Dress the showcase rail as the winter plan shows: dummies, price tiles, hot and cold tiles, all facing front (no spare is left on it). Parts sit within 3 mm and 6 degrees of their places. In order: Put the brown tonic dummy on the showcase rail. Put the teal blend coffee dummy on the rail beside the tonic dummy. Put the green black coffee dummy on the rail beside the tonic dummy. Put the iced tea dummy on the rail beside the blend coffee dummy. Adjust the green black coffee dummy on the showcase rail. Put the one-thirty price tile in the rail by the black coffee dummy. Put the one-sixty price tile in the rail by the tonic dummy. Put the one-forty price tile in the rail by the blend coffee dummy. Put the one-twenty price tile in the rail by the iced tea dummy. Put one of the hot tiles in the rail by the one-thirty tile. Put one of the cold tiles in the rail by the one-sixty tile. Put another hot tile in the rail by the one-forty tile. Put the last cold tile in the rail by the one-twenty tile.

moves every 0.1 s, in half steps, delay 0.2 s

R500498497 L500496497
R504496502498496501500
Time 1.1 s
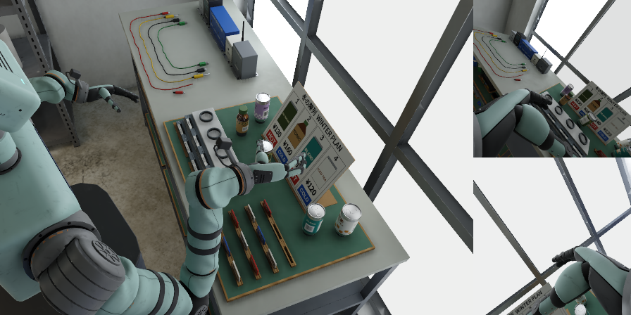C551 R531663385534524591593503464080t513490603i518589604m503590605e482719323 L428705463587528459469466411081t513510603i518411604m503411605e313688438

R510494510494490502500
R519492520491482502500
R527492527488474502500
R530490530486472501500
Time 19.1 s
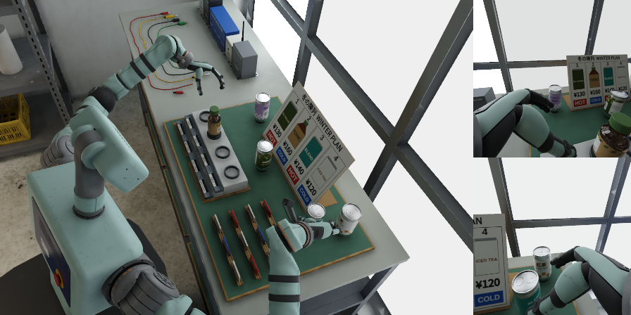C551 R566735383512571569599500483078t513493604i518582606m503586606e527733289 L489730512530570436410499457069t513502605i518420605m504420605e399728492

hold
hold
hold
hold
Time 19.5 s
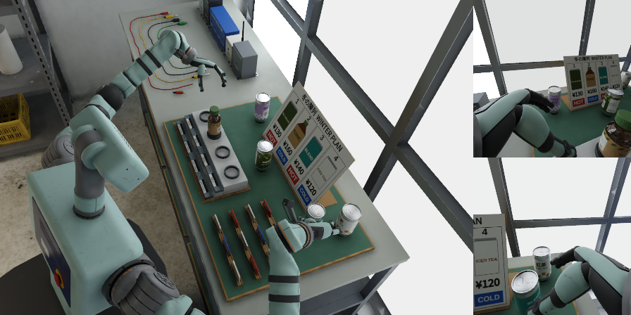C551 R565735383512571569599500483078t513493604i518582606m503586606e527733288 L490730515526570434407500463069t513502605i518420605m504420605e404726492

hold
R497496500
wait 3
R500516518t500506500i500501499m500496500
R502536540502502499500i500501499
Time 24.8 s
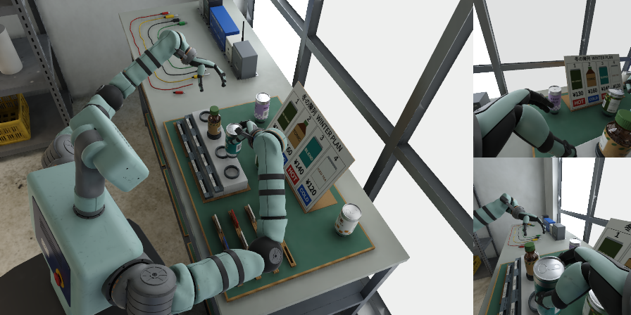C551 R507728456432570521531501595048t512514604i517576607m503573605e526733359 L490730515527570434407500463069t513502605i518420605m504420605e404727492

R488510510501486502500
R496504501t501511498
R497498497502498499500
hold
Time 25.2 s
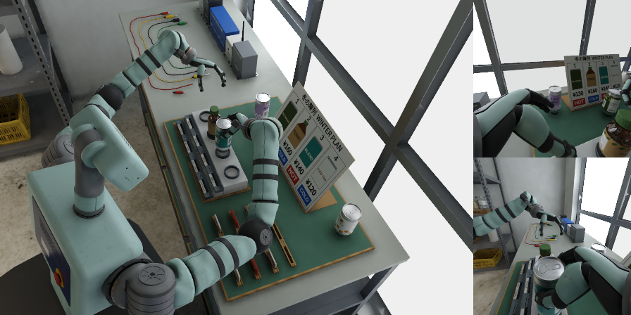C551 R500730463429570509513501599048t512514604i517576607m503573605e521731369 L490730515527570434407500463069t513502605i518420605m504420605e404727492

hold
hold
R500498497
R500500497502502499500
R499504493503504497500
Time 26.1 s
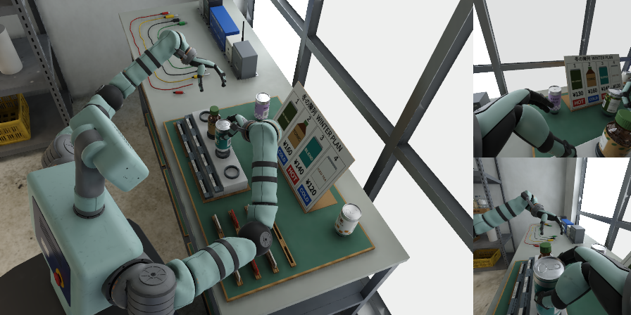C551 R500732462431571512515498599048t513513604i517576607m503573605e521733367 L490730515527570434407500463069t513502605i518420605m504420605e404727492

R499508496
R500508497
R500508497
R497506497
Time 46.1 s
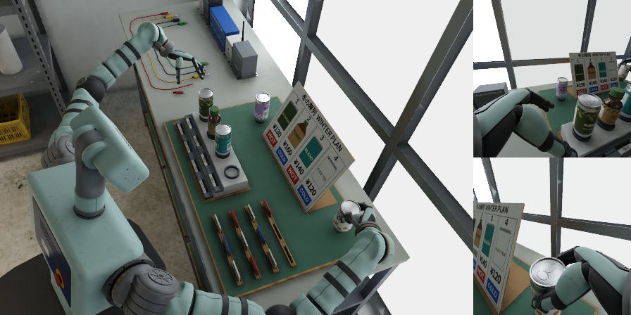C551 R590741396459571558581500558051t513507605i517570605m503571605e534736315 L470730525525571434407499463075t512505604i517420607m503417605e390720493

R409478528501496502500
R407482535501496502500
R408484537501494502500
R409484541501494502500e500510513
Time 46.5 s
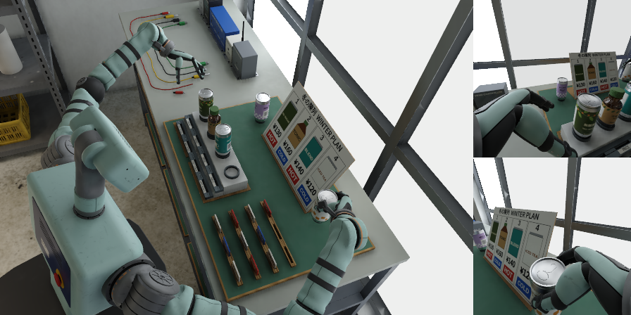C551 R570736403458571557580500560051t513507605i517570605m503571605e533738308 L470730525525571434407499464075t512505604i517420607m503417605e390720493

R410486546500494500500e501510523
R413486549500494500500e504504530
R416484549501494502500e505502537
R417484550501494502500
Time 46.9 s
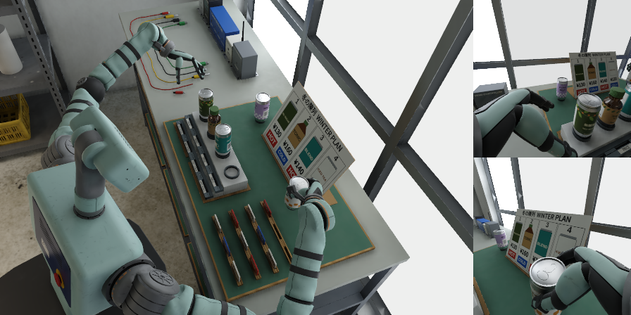C551 R553734412456571555578499563051t513507605i517570605m503571605e533739309 L470730525525571434407499464075t512505604i517420607m503417605e390720493

R420482553502494499500
R418484555
R418484555500496500500
R418484552500494503500
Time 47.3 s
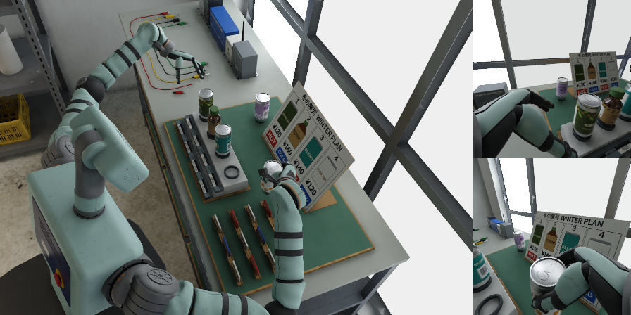C551 R535731424454571554575499566051t513507605i517570605m503571605e534738318 L470730525525571434407499463075t512505604i517420607m503417605e390720493

R420486551501494502500e495500569
R426490546500494500500e492502566
R434494536e491502555
R452502524500498500500
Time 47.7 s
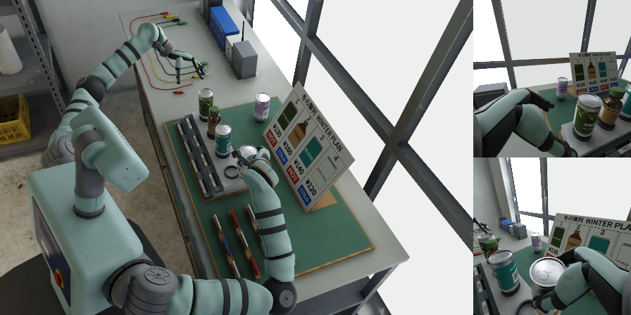C551 R517729436452571552573500569051t513507605i517570605m503571605e534736332 L470730525525571434407499463075t512505604i517420607m503417605e390720493

R469508513500498500500
R485506504501498502500
hold
R500498497
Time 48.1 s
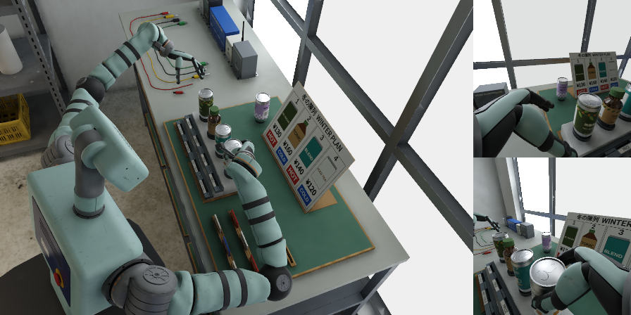C551 R507730441451571550571500570051t513507605i517570605m503571605e533737341 L469730525525571434407499463075t512505604i517420607m503417605e390720493

hold
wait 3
R502498496
hold
hold
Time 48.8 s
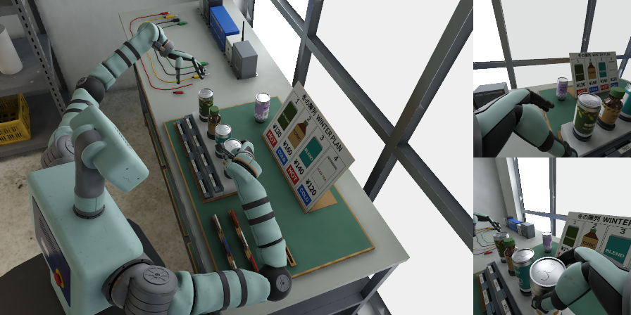C551 R507730441450571550571500570051t513507605i517570605m503571605e532737341 L469730525525571434407499463075t512505604i517420607m503417605e390720493

hold
R500498497499500498500
R500502500497500497500t499515498
R501506502496500498500
R500506500
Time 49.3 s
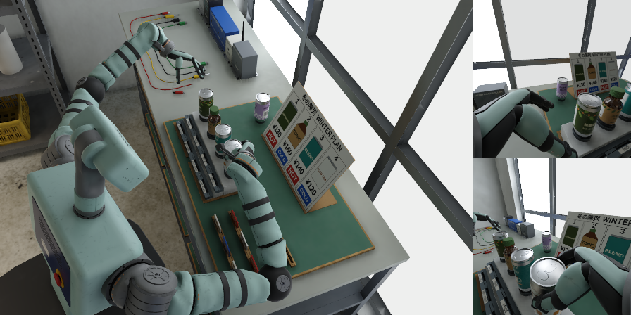C551 R508731441451571550571500570051t513507605i517570605m503571605e532737341 L469730525525571434407499463075t512505604i517420607m503417605e390720493

R499506498499502498500
R499508498
R500508497500500500500
R500508497
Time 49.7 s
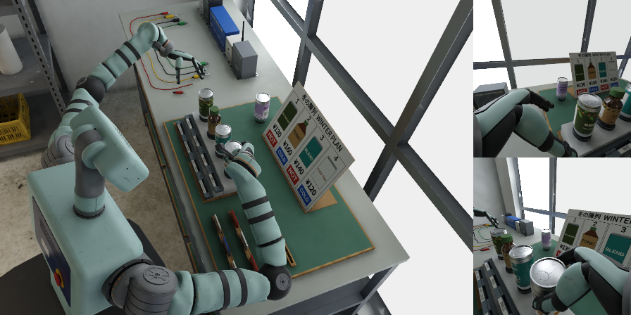C551 R508733442452573549572501570051t511507604i517570605m503571605e532737341 L470730525525571434407499463075t512505604i517420607m503417605e390720493

R500508497t502516499i500491499
R499506496
hold
R499498498
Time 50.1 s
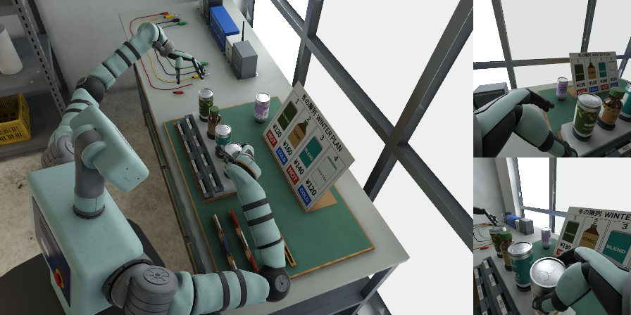C551 R508736442452573549572501570051t512506604i518570605m503571605e532739341 L470730525525571434407499463075t512505604i517420607m503417605e390720493

R499498498
hold
Rt500509500i500495500m500497500 L506492492t500502500i501495499m500498500
Rt500501500i500499500m500499500 L517484483
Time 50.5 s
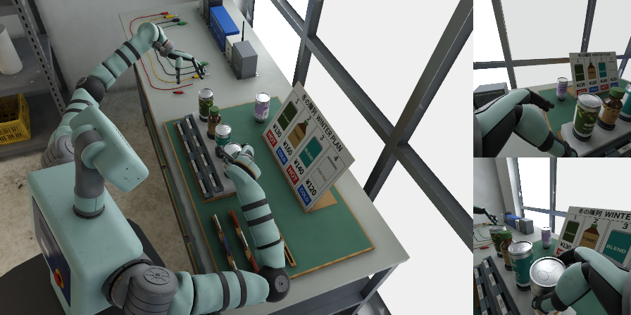C551 R508736442452573549572501570051t512507604i518570605m504571605e532739341 L469730525525571434407499463075t512505604i517420607m503417605e390720493

R500496497t500499500i500501500m500501500 L528476474502502499500
R502496496t500499500i500502500m500502500 L536468468i500498499
R502494493t500499500i500502500m500502500 L534468469500502500500
R504488492t500498500i500503500m500503500 L525478474
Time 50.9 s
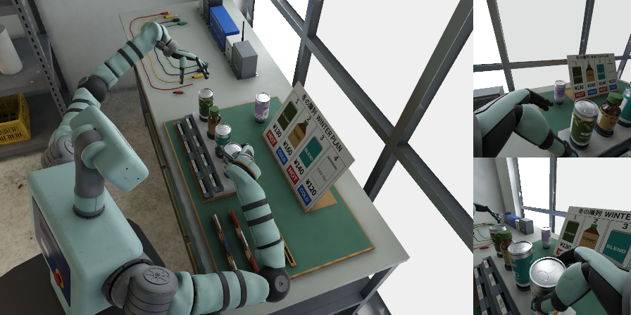C551 R508736442452573549572501570054t512504604i518571605m503572605e532739341 L474727521525571434407500464080t512507604i518415606m503415605e391720493

R508480488t500493500i500508500m500507500 L516488482
R515470480t500488500i500513500m500512500 L507494489
R526466476
R541472474501496502500t501495500m500506500
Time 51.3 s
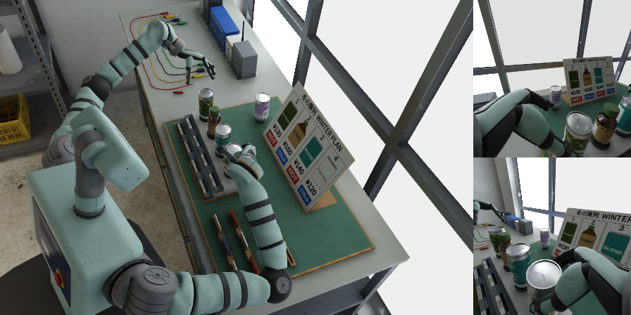C551 R510733440452573549572501570065t512500604i518578606m503578605e532738340 L479724517524571434406499465078t512507604i518418606m503415605e394719493

R558484476501492502500
R576498479503490500500
R581504482504488502500
R577502483503488500500
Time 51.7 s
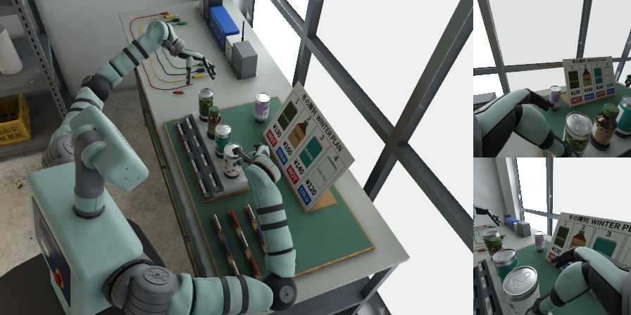C551 R520729435449572547569501573080t513492604i518586605m503586605e534735334 L479724517524571434406500465078t512507604i518418606m503415605e394719493

R564500486503492500500
R548500489501494502500e498508507
R530498493500496500500
hold
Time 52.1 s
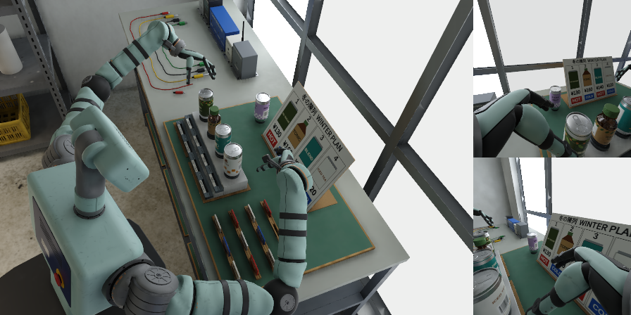C551 R536730432445571545563500578080t513492604i518586605m503586606e535736330 L480724517524571434406500465078t512507604i518418606m503415605e394719493

hold
R497498497
hold
hold
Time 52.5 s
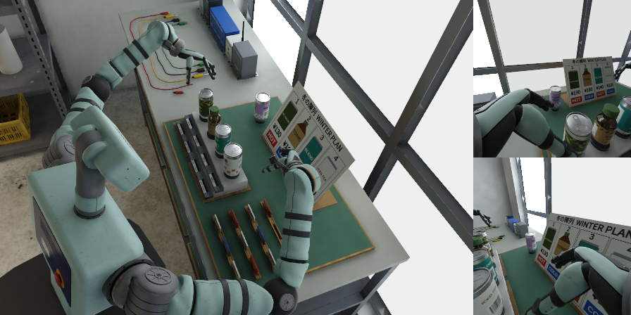C551 R539730432445571544562500579080t513492604i518586605m503586606e534736331 L479724517524571434406500465078t512507604i518418606m503415605e394719494

L505514481502502499500t500497500m500502500
L511532463t500494500i500499499m500505500
L513538456i500499499m500505500
L514538457499500498500t500495500i500499499m500505500
L510532465t500495500i500497498m500505500
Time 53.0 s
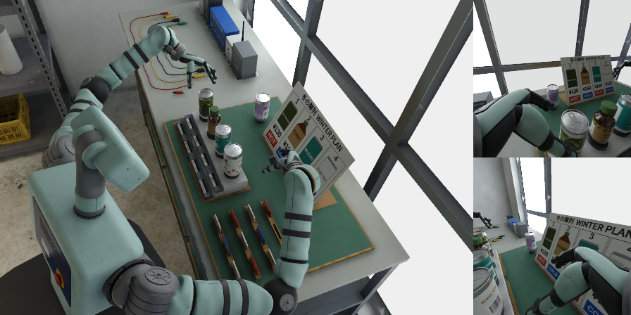C551 R539730432445571544562500578080t513492604i518586605m503586606e534736331 L481728513524571434406500466074t512504605i518419607m503417605e392722493

L507522474t500495500i500497498m500505500
L503508485t500495500i500492498m500505500
Lt500495500m500505500
Lt500495500m500505500
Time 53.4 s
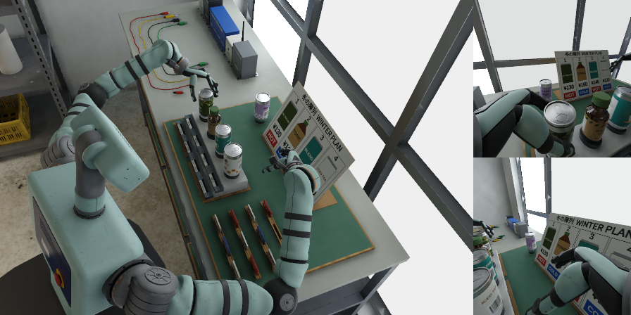C551 R539730432445571544562500578080t513492604i518586605m503586606e534736331 L483735506525571434406501466063t512498604i517421607m503423605e389727493

Lt500495500m500505500
Lt500495500m500505500
Lt500496500m500502500
L499498496t500496500i500503501
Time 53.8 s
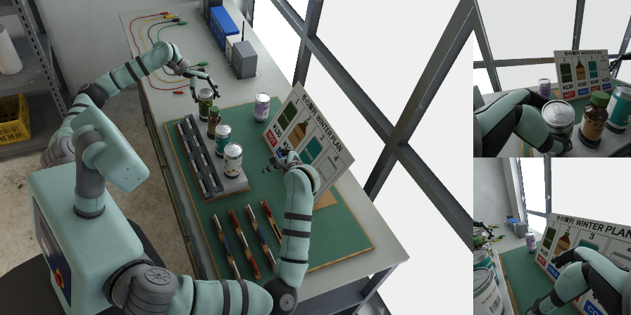C551 R539730432445571544562500578080t513492604i518586605m503586606e534736331 L483735506525571434406501466059t512492604i518413605m504429605e389727493

Lt501490499i500507502m500503499
Lt501486498i500510502m500506499
L499496498t500487499
Lt500488499i500506501m500510499
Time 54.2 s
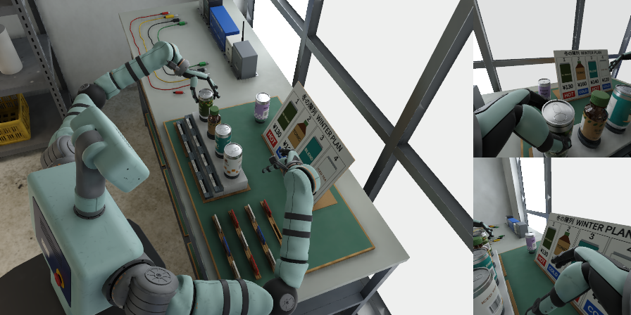C551 R539730432445571544562500578080t513492604i518586605m503586606e534736331 L484735505525571434406501466055t513490604i518416606m503429605e389727493

Lm501511498
Li500503500m501512498
Lt499488498
hold
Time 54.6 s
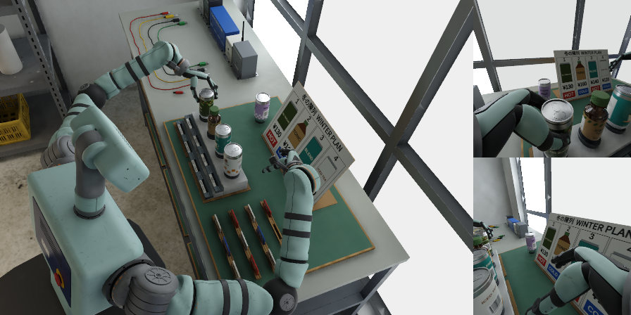C551 R539730432445571544562500578080t513492604i518586605m503586606e534736331 L484735505525571434406501466049t514487604i517424608m503428605e389727493

L497496497500494500500
L497498497501488502500
L497498497501486502500
L497496497500488500500
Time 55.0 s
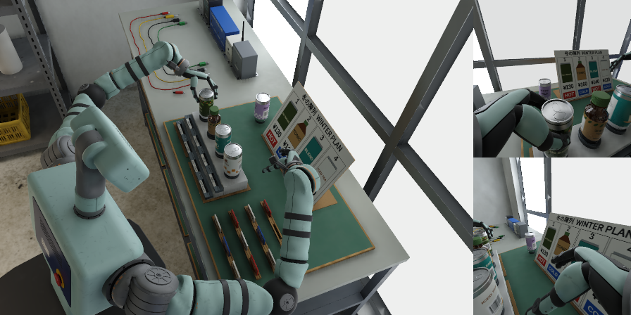C551 R539730432445571544562500578080t513492604i518586605m503586606e534736331 L484735506526571434407500464048t513487604i517426607m503428605e388727493

hold
L499498496500498500500
hold
hold
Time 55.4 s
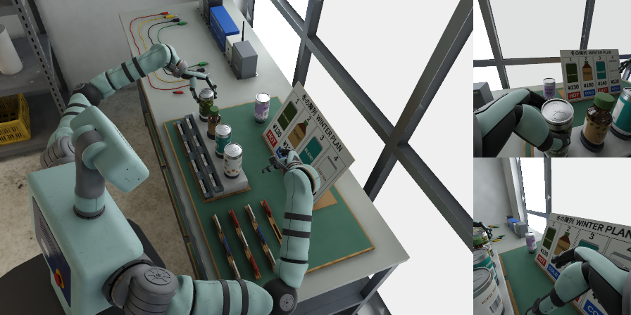C551 R539730432445571544562500578080t513492604i518586605m503586606e534736331 L483736505530571436410500457048t513487604i518426607m504428605e385726492

R512494480500506500500 L499496498t499491499i500500501m500509499
R528490459500512500500 Lt500497500m500503500
R541488440500518500500 L499496498t500501500m500499500
R548486426501524502500 L499494498t500501500i500501500
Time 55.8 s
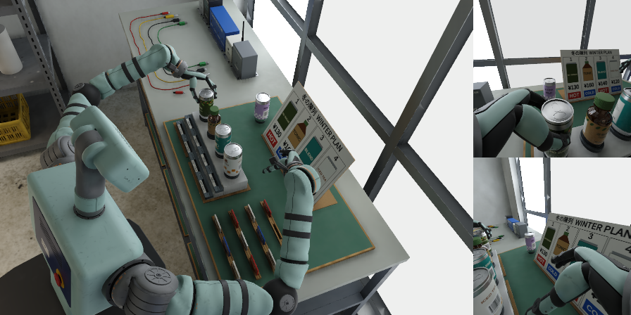C551 R540730430445571545563500577080t513492604i518586605m503586605e535736329 L483736505531571437410500456048t513487604i518425608m504428605e385726492

R553484420500526500500 L497490503t500501500i500499500m500498500
R555486419500526500500 L494484508t500501500i500498500m500497500
R550486425500524500500e491494442 L490476516t500506500i500494499m500493500
R546486433500522500500 L485466523t500516500i500490498m500490500
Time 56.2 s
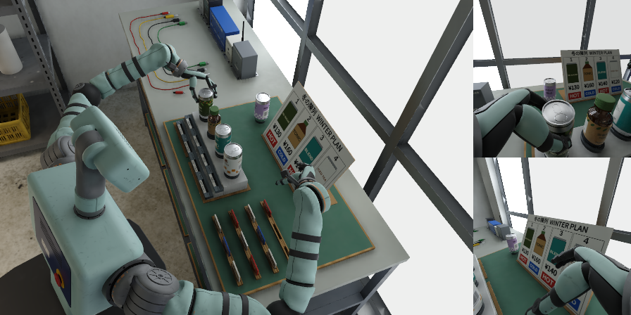C551 R551727416454571553575500566080t513492604i518586605m503586605e535734315 L483735506531571437410500456053t513491605i518425608m504427605e385726493

R535490448500518500500 L487460521t500513500i500490498
R522492464500512500500 L492458512i500493498
R510494481 L497454500i500495499
L501452492
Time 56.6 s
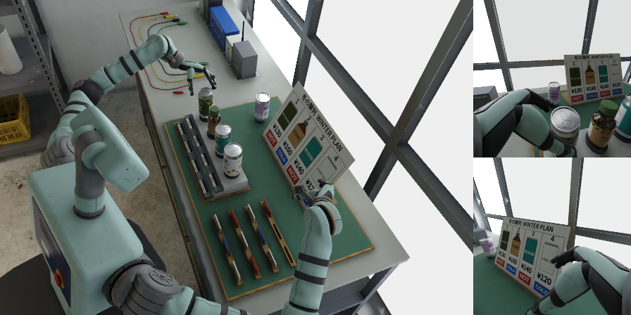C551 R561725402463570561585500552080t513492604i518586605m503586606e533732303 L481729511531571437410500456074t513504605i518416606m504418606e386722493

L501460492
L501470494i501500500
L500482497i500501501
L499492498i500502501
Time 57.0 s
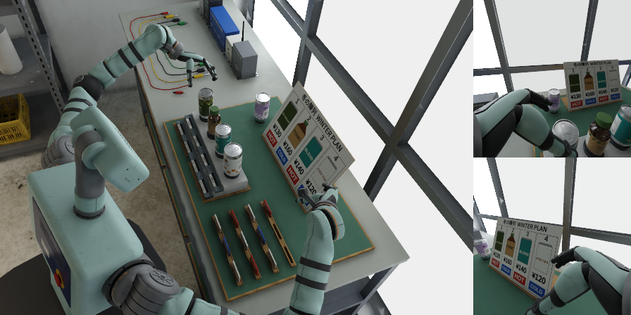C551 R563725400464570561586500550080t513492604i518586605m503586606e533731301 L481720510531571437410500456078t513505605i518413605m504416606e388718493

Li500503500
Li500502500
hold
Li500498499
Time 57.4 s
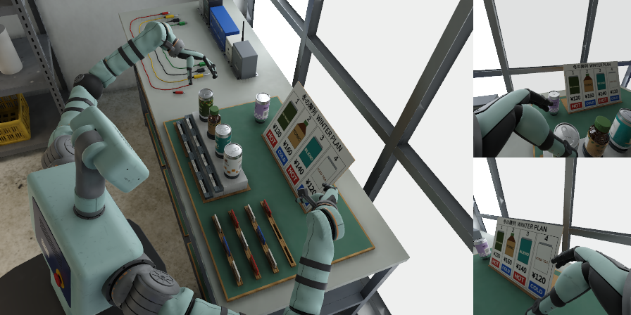C551 R563725400464570561586500550080t513492604i518586605m503586606e533731301 L481718510531571437410500456077t513505605i518416606m504416606e389717494

hold
B498505497
B495514492
B491525486
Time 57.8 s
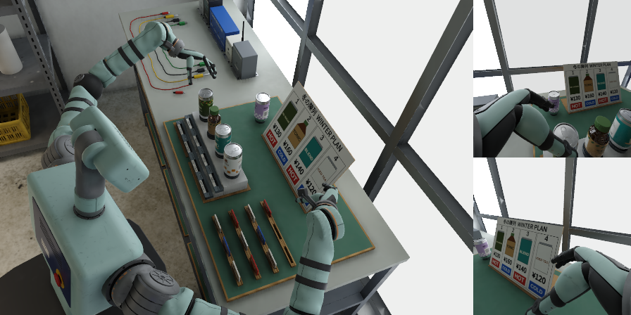C551 R563725400464570561586500550080t513492604i518586605m503586606e533731301 L481718510531571437410500456074t513505605i518420607m504416606e389717494

B488535480
R491492505 B485544475
B483552472
B481557469
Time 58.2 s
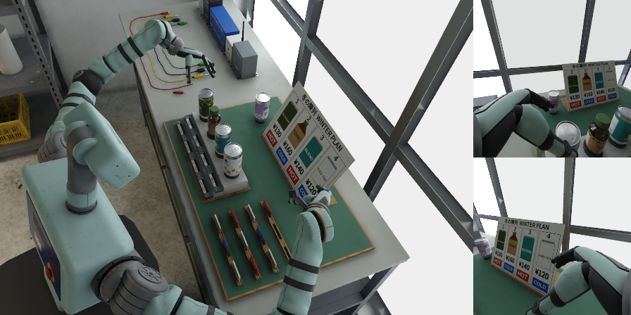C551 R556725399467570563588500547080t513492604i518586605m503586605e522731302 L479718512528571436408500460074t513505605i518420607m504416606e385717500

B480559467
B479561466
B480561466
B481558468
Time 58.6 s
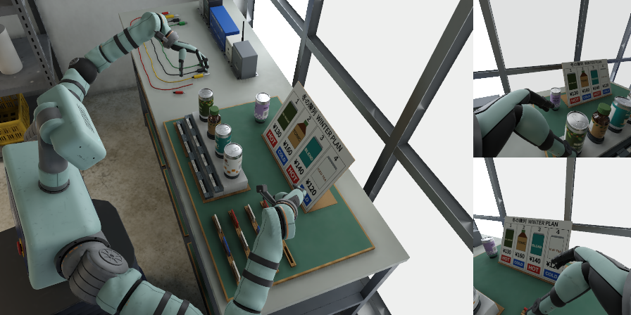C551 R538725400473570566592500538080t513492604i518586605m503586606e495731306 L473718520522571433405500469074t513505605i518420607m504416606e378717516

B482552471
B484546474
B487538478
B491528484
